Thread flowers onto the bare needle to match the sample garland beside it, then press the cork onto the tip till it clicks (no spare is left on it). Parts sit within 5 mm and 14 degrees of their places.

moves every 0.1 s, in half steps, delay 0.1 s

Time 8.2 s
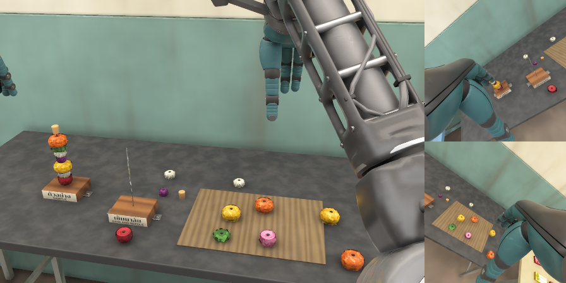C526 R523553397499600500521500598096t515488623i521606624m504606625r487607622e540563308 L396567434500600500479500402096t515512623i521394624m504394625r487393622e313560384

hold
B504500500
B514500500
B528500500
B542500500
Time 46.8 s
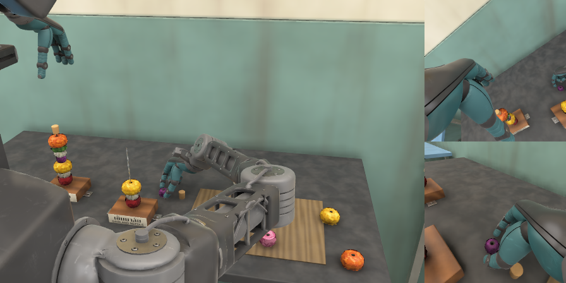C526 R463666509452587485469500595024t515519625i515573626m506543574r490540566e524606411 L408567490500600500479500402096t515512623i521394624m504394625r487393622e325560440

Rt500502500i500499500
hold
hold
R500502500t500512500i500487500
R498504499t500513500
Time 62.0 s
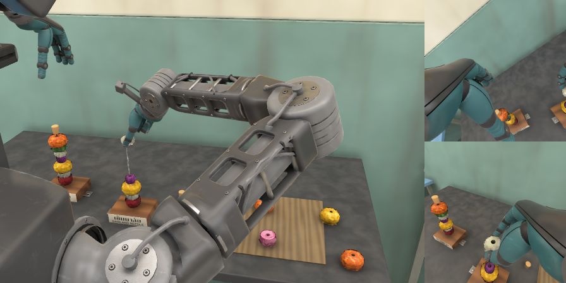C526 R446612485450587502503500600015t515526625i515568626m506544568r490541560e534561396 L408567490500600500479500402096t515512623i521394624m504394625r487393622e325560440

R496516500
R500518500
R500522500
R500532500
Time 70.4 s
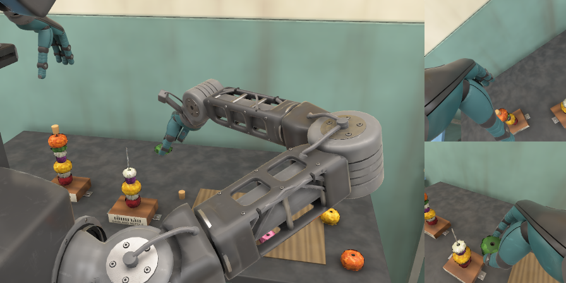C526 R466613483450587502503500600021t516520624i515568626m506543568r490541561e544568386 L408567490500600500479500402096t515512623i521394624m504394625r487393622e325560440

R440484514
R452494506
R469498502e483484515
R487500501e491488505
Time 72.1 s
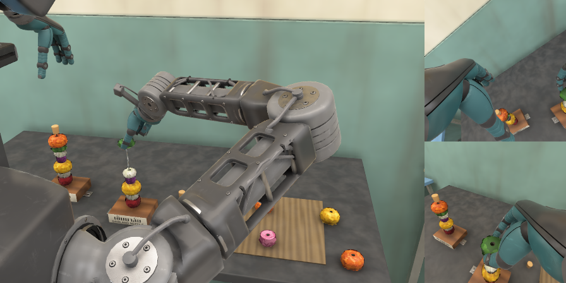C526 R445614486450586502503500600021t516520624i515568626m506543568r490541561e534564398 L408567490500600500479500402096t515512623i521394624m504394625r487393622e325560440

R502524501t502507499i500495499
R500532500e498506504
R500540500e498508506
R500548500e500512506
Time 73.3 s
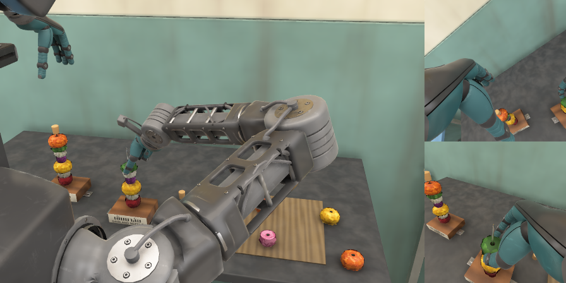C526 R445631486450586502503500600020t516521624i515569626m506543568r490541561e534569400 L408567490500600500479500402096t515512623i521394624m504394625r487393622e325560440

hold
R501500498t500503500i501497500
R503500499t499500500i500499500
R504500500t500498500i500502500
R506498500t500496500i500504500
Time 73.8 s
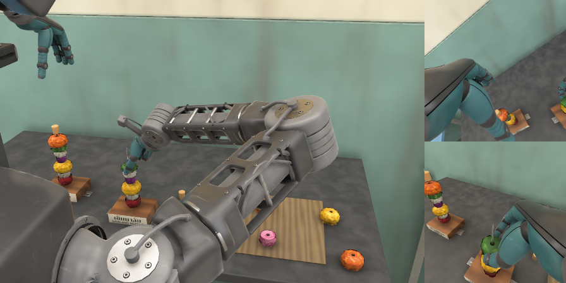C526 R445631486450587502503500600022t516520625i515569626m506543568r490541561e534569400 L408567490500600500479500402096t515512623i521394624m504394625r487393622e325560440

R511494500t500490500i500513500m500500502r500500501
R520488500t499489500i500514500r500500503
R536482498t499493500m500500504r500499504
R553476498t499498500i500504500m500500504e527494466
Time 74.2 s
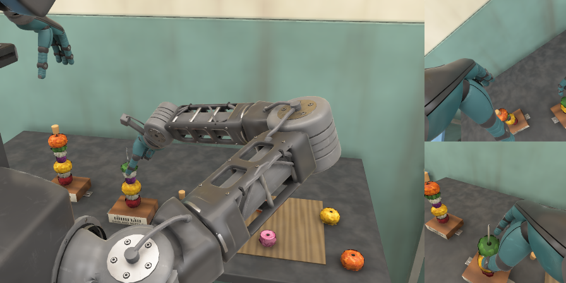C526 R448629486450587502503500600038t516510625i515582626m506543570r490541563e537569398 L408567490500600500479500402096t515512623i521394624m504394625r487393622e325560440

R570482499r500500502e532498461
R578492500m500500502
R582508500r500500501
R582518500
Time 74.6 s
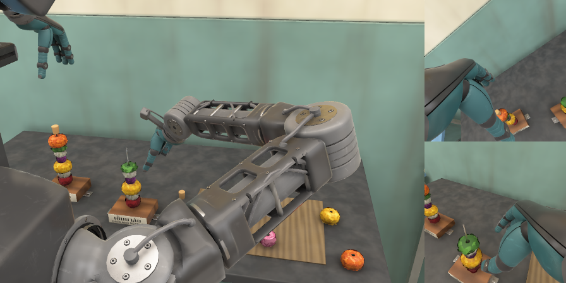C526 R462626485450587502503500600039t515509625i515585626m506543574r490540565e543571390 L408567490500600500479500402096t515512623i521394624m504394625r487393622e325560440

R584524503
R584524503e526524465
R584524503e522522468
R582524500e520520469
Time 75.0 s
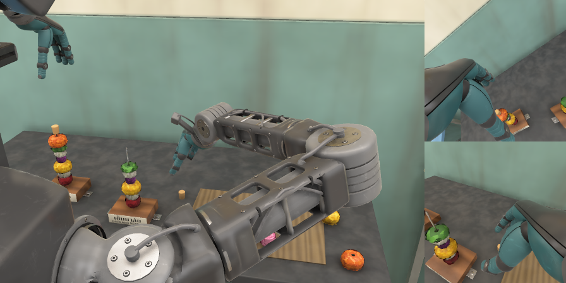C526 R479631486450587502503500600039t515509625i515584626m506543574r490540566e549576383 L408567490500600500479500402096t515512623i521394624m504394625r487393622e325560440

R584524501
R584526501
R584524503
R584524503
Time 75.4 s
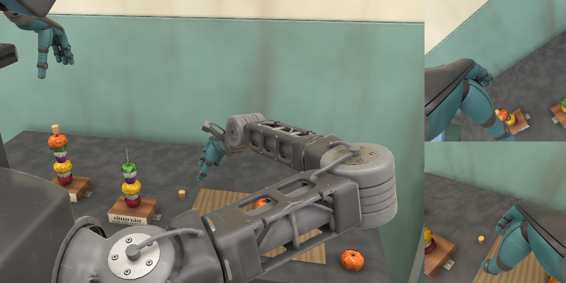C526 R495636486450586502503500600039t515509625i515584626m506543574r490540566e552582377 L408567490500600500479500402096t515512623i521394624m504394625r487393622e325560440

R584524503
R584524501
R584524501e506516485
R584524501e505514489
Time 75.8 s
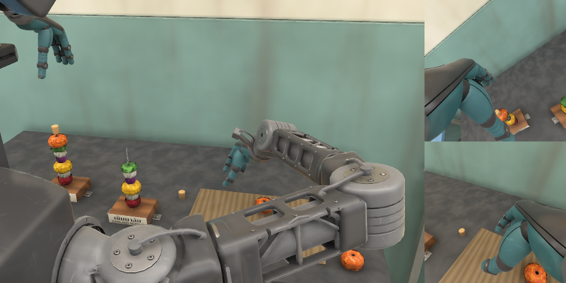C526 R512641486450586502503500600039t515509625i515584626m506543574r490540566e554586373 L408567490500600500479500402096t515512623i521394624m504394625r487393622e325560440

R584526503e502516494
R584526503e501518498
R584524503
R580524501
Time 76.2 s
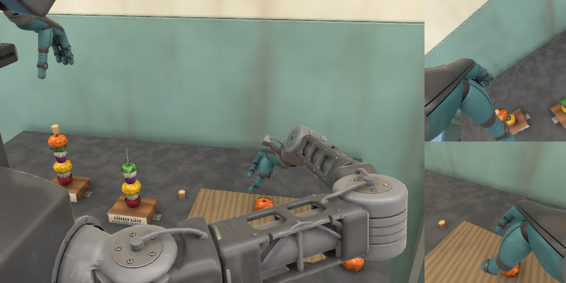C526 R529646486450586502503500600039t515509625i515584626m506543574r490540566e554590373 L408567490500600500479500402096t515512623i521394624m504394625r487393622e325560440

R569528501
R552532500
R525530502
R504522502
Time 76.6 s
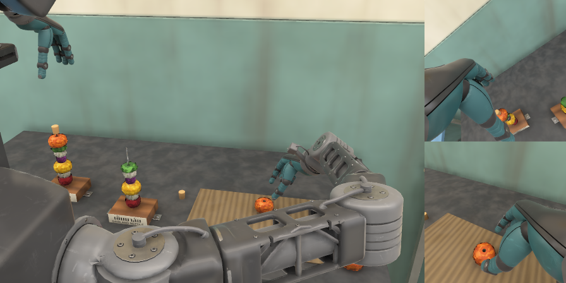C526 R542651486450586502503500600039t515509625i515584626m506543574r490540566e554594375 L408567490500600500479500402096t515512623i521394624m504394625r487393622e325560440

R496514500
hold
R500500500
hold
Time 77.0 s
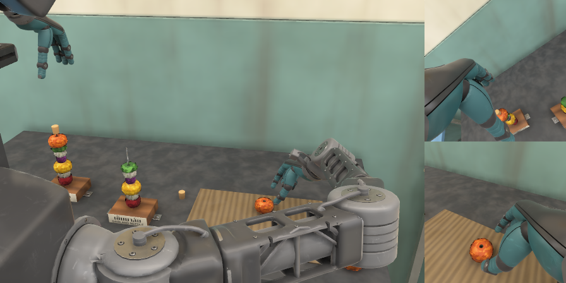C526 R541654487450586502503500600039t515509625i515584626m506543574r490540566e554594375 L408567490500600500479500402096t515512623i521394624m504394625r487393622e325560440

hold
R496504500
R492510503
R482522506
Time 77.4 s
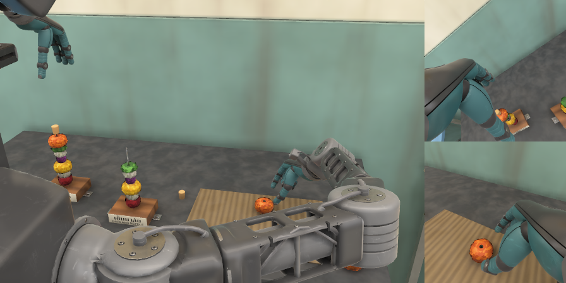C526 R541654487450586502503500600039t515509625i515584626m506543574r490540566e554595375 L408567490500600500479500402096t515512623i521394624m504394625r487393622e325560440

R475530507
R472536505
R475536502
R485530500e497502507
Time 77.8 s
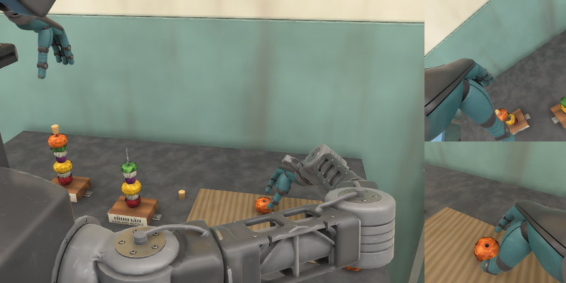C526 R536660488450586502503500600039t515509625i515584626m506543574r490540566e553597377 L408567490500600500479500402096t515512623i521394624m504394625r487393622e325560440

R494520500e498496506
Re499498502
R500504500
hold
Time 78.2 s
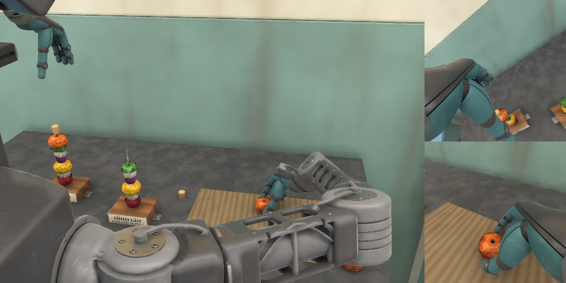C526 R535663488450586502503500600039t515509625i515584626m506543574r490540566e552597377 L408567490500600500479500402096t515512623i521394624m504394625r487393622e325561440

R500500500
hold
Rt500511500i500491500
R500504500
R498504499t500510499i500491499
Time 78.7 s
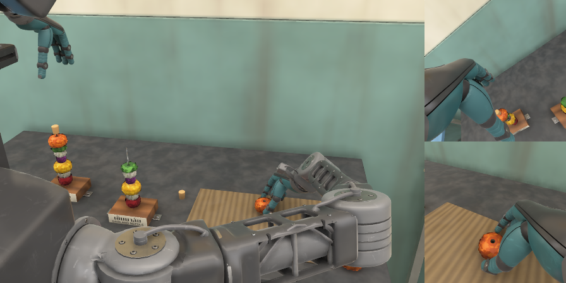C526 R535664488450586502503500600032t515514625i515580626m506543574r490540566e552597378 L408567490500600500479500402096t515512623i521394624m504394625r487393622e325560440

Rt500505500i500492499
Rt500501499i501494499
Rt500505499i501491499m500500497r500500497
R500496500
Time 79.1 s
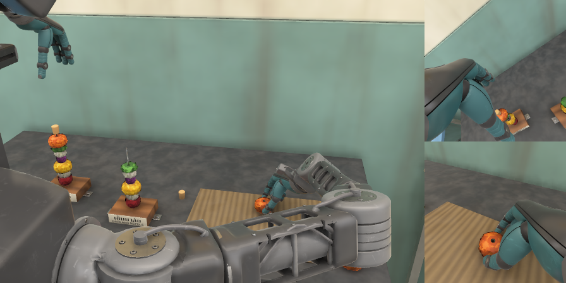C526 R535664488450586502503500600028t515517625i515576625m506543574r490540566e552597377 L408567490500600500479500402096t515512623i521394624m504394625r487393622e325560440

R500488500t501508499m500500497
R497472501m500500497r500500497
R491454501
R478440500m500500497r500500497
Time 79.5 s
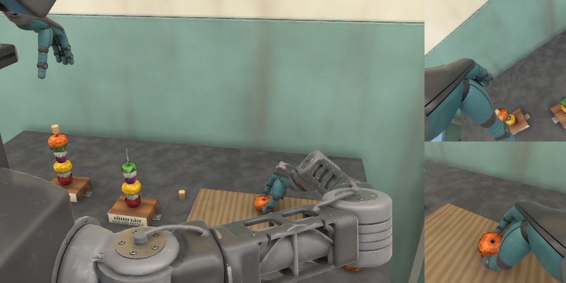C526 R534661488450586502503500600027t515517624i515575625m506543570r490540562e553595377 L408567490500600500479500402096t515512623i521394624m504394625r487393622e325560440

R464440498
R449444498m500500497r500501498
R436450497
R430454496e500468494
